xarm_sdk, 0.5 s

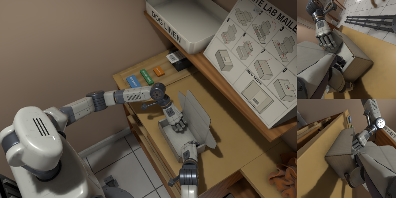R 558 -145 838, 63 -4 -77, 24 96 15, 7, tips 9 40 119, 21 61 123, 4 63 123, -13 65 122, -27 67 109. L 602 37 821, 34 -7 -94, 28 96 3, 50, tips 15 -11 124, 20 -75 125, 4 -76 125, -13 -71 122, -28 -73 109. Base. Camera 189 -404 1894, 30 50 -81, 79 -60 -8
right.set_servo_cartesian([558.4, -144.7, 837.9, 169.3, 38.1, 159.1])
right.set_gripper_position(59)
right.move_thumb(9.4, 40.3, 119.3)
right.move_index(20.9, 61.0, 123.0)
right.move_middle(3.9, 62.9, 123.3)
right.move_ring(-12.7, 65.0, 121.6)
right.move_little(-27.2, 66.9, 109.5)
left.set_servo_cartesian([601.8, 37.2, 820.6, 178.3, 20.0, 163.2])
left.set_gripper_position(441)
left.move_thumb(14.6, -11.1, 124.3)
left.move_index(20.5, -75.4, 125.4)
left.move_middle(4.4, -76.4, 125.3)
left.move_ring(-12.5, -71.5, 121.6)
left.move_little(-27.8, -73.2, 109.4)
base.move(0.0, 0.0, 0.0)

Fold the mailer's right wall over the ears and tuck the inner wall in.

right.set_servo_cartesian([560.1, -143.8, 824.6, 169.0, 41.5, 158.6])
right.set_gripper_position(4)
right.move_thumb(18.1, 62.1, 109.5)
right.move_index(19.9, 48.5, 118.3)
right.move_middle(4.1, 58.4, 121.7)
right.move_ring(-12.6, 65.0, 121.5)
right.move_little(-27.1, 66.7, 109.5)
left.set_servo_cartesian([602.1, 35.5, 813.2, 177.7, 19.9, 163.1])
left.set_gripper_position(306)
left.move_thumb(14.9, -16.2, 124.3)
left.move_index(21.3, -74.6, 125.5)
left.move_middle(4.4, -76.5, 125.3)
left.move_ring(-12.6, -71.0, 121.6)
left.move_little(-27.8, -73.1, 109.4)
